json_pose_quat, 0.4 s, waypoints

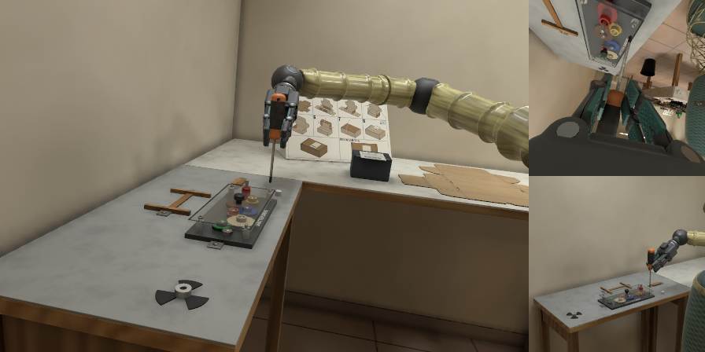R 672 -294 166, 3 86 -51, -100 3 0, 26. Base. Camera 624 589 293, 7 -97 -25, -99 -10 9
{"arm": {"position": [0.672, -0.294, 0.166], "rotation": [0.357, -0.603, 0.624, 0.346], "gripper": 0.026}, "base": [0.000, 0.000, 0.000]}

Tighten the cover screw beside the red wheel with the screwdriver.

{"arm": {"position": [0.672, -0.294, 0.156], "rotation": [0.357, -0.600, 0.629, 0.342], "gripper": 0.000}, "base": [-0.001, 0.000, 0.000]}
